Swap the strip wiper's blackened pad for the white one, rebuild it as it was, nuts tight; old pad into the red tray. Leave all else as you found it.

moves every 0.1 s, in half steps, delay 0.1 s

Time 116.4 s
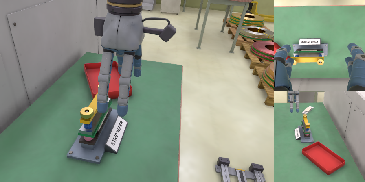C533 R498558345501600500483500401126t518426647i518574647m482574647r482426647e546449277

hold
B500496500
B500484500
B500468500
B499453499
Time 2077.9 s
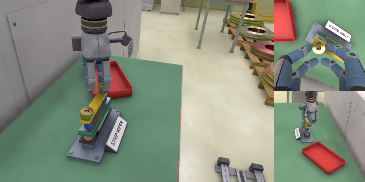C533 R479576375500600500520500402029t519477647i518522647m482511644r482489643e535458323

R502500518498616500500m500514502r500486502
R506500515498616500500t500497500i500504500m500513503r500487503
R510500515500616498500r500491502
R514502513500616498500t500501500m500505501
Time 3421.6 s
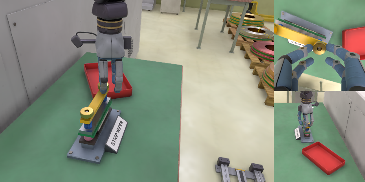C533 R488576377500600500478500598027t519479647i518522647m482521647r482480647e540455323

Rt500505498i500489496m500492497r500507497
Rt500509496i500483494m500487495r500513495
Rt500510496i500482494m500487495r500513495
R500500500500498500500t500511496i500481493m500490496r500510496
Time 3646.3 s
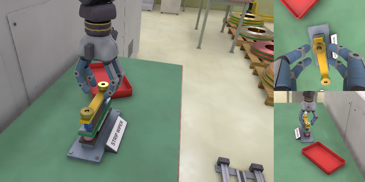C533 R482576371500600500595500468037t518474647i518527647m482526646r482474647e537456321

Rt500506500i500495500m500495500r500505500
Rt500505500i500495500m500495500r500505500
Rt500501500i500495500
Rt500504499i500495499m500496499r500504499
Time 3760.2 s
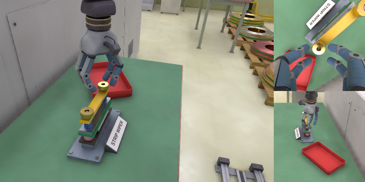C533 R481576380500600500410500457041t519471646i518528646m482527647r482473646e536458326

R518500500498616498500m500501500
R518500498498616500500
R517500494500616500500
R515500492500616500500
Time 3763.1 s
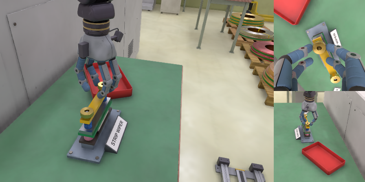C533 R481576372500600500583500445027t519479647i518522646m482523647r482477646e537456322

Rt500504499i500495499m500496499r500503499
Rt500508497i500489497m500492497r500508497
Rt500513495i500483494m500487494r500514494
Rm500488495
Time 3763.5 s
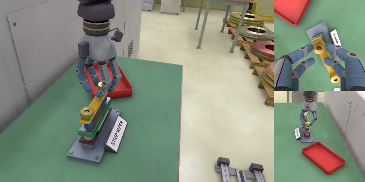C533 R481576372500600500583500445025t519480646i518521646m482515645r482484645e537456322

R502500500500496500500t500513496i500483494m500491497r500509497
R502500498500486500500m500496499
R506500497500468500500r500502500
R508500497500450500500
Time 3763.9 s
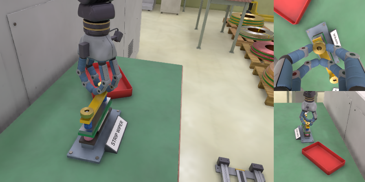C533 R481576372500600500587500450024t519480646i518520646m482507642r482493641e537456321

R512500497500426500500t499512496i500484495m500499500r500501500
R514500496502402500500t499511496i500486495m500501500r500499500
R518500500502388500500t499510497i500487496m500501501r500498501
R519500504502382500500t499509497i500487496m500502501
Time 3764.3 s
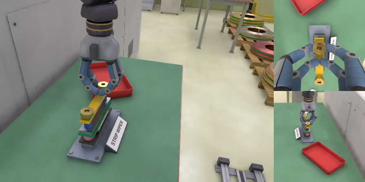C533 R483576371500600500600500494024t519480647i518521646m482507642r482493642e538455321

R517500508500382500500i500488496m500502501r500498501
R513500511500380500500i500489497m500502501r500498501
R512500513500380500500t499508497m500502501r500497501
R508500515502382500500i500490497m500502501
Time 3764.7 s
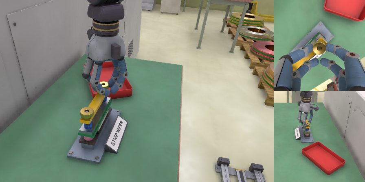C533 R487576373500600500565500576025t519480647i518521647m482509643r482490643e540455322

R506500515502382500500
R502498518500380502500i500488496
R500498518500380500500t500508497i500486495m500498499r500502499
R498500518500382500500t500509497i500485495r500503499
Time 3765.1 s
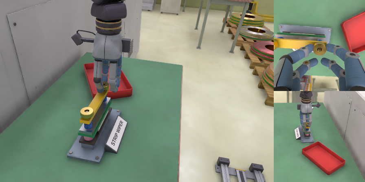C533 R488576376500600500487500599024t518481646i518521647m482511644r482489643e540455323

R492500515502382500500m500497498
R490500515502380500500t499510497i500485495m500497499r500503499
R487500512502380500500m500498499
R483500508500382500500i500486495r500501500
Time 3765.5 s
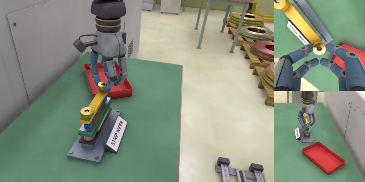C533 R486576379500600500419500558024t519480647i518520646m482508642r482492642e538457325

R483498506500382500500t499509497i500487496m500501501r500499501
R482500500500380500500t499509497i500489496m500503501r500498501
R482500498502380502500t499508497i500491497m500504501r500497501
R482500498502380502500t499507498i501492498m500504501r500496501
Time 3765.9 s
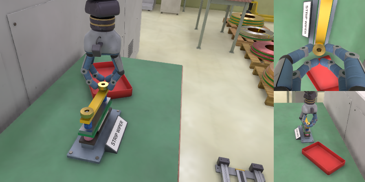C533 R483576379500600500402500479024t519480647i518520646m482509643r482491643e536458326

R483500494502382502500i501493498m500503501r500496501
R485498490502382502500t499508497i501491497m500500501r500499500
R490500483500382500500t499509497i501489497m500499500r500501500
R492500483500380500500t499511496i501487495m500496498r500504498
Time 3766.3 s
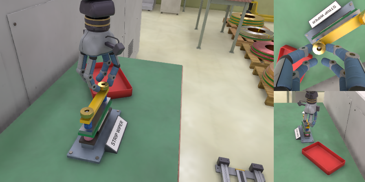C533 R480576378500600500449500414025t519479647i518520646m482512644r482488644e535458325

R494500483500380500500t499512496i501487496m500496498r500505499
R500498482502382502500t500511496i501487496r500503499
R498500484502394502500t499511496i501488496
R504500485500414500500t499509497i501490497m500502501r500497501
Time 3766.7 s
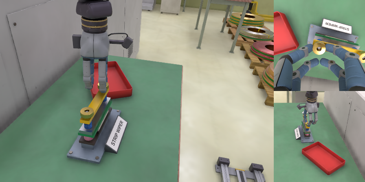C533 R479576375500600500518500402024t519480647i518520646m482508642r482492643e535458323

R503500490500444500500t499509497i501490497
R502500496500474500500i501490497
Ri501490497
R500500500
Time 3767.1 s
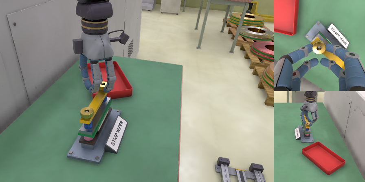C533 R480576373500600500558500419024t519480647i518520646m482510643r482489643e536457322

Rt499510497i501489497r500501500
R500500500500504500500t500505499i500494499
R500500500500508500500t501500500i500499500r500501500
R498500502500520500500t500499500i500501500r500499500
R496500504500534500500m500501500r500498500
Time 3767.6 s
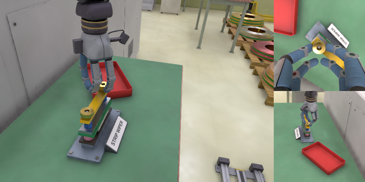C533 R479576373500600500555500416026t519478647i518521647m482510643r482490643e536457322

R497500508500560500500t499500499i500501499m500502500r500497500
R497500512500590500500t500499499i500501499m500503500r500497500
R500500516498610500500t500496500i500505500m500506501r500494501
R502500518498616500500t500492499i500507500m500513502r500488502
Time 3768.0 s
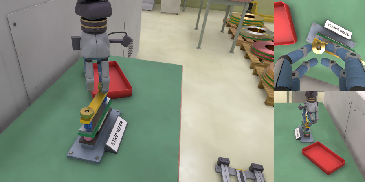C533 R479576375500600500509501400029t519477647i518522646m482512643r482487643e535458324

R504500518498618500500t500494500m500513503r500488503
R508502517500618500500t500498500i500503500m500511502r500490502
R512502515500620500500m500507501r500494501
R515500510498620500500m500504501
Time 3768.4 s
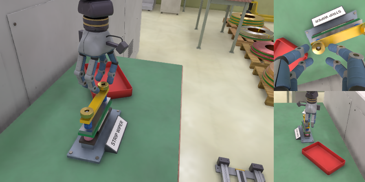C533 R480576379500600500433500426041t519471647i518528646m482525646r482475646e536458325

R515500506498618500500
R517500504498618498500
R518500502498618498500r500499500
R518500498500618500500
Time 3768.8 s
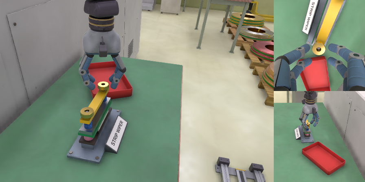C533 R483576380500600500400500500040t519472647i518528646m482528647r482473646e537458326

R517500494500618500500
R515500490500618500500
R513500488498620500500
R508500485498620500500
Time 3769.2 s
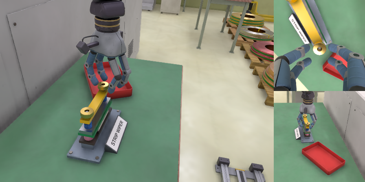C533 R487576379500600500432500574040t519472647i518528646m482528647r482472646e539456324

R507500487498594500500
R503500492500548500500
R500500498500514500500
R500500500
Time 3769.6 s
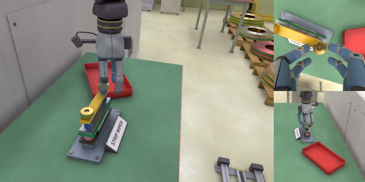C533 R488576377500600500479500598040t519472647i518528646m482528647r482472646e540455323

hold
Rt500504500i500497500m500496500r500503500
Rt500505500i500494500m500495500r500506500
Rt500505500i500491500m500495500r500509500
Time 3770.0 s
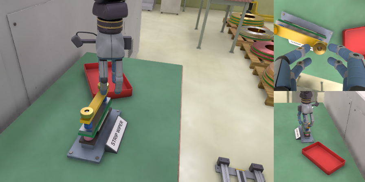C533 R488576377500600500479500598035t519475647i518526646m482525647r482474646e540455323

Rt500505500i500496500m500495500r500504500
Rt500505500i500496500m500495500r500504500
Rt500501500i500498500m500498500r500501500
Rt500504498i500492498m500494498r500507498
